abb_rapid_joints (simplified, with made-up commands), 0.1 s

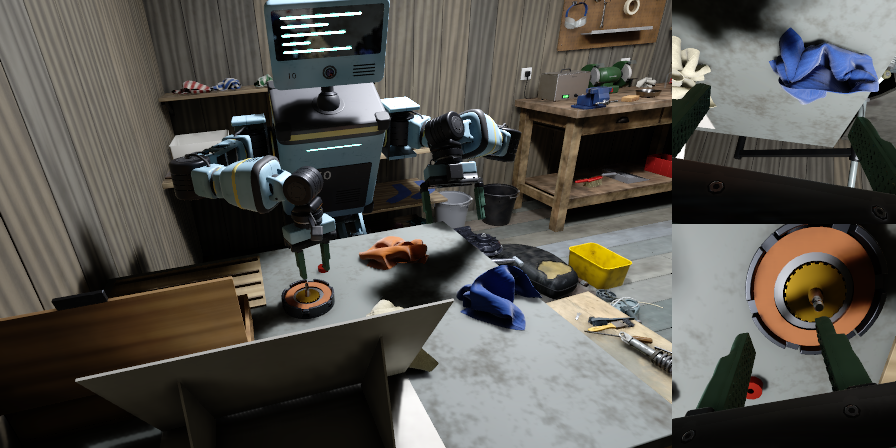R joints 122 30 -90 90 -88 89 42, 556 -138 76, 0 3 -100, 31 -95 -3, 49. L joints 113 44 -67 110 -115 90 -127, 588 195 173, 52 -8 -85, 14 99 -1, 110. Torso joints 363. Base. Camera 1360 -221 558, -90 16 -42, 20 98 -7
T_ROB_R: MoveAbsJ [121.7,30.2,-90.4,89.8,-87.9,89.1,41.8], v10, fine, tool0;
T_ROB_R: g_MoveTo 49.1;
T_ROB_L: MoveAbsJ [113.1,43.8,-67.4,109.7,-114.7,89.7,-126.9], v10, fine, tool0;
T_ROB_L: g_MoveTo 110.0;
Set_torso [362.9];
Set_base [0.0,0.0,0.0];

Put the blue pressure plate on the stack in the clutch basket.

T_ROB_R: MoveAbsJ [122.6,34.8,-90.4,93.9,-87.9,91.0,38.9], v200, fine, tool0;
T_ROB_R: g_MoveTo 55.1;
Set_base [0.0,-0.1,0.0];
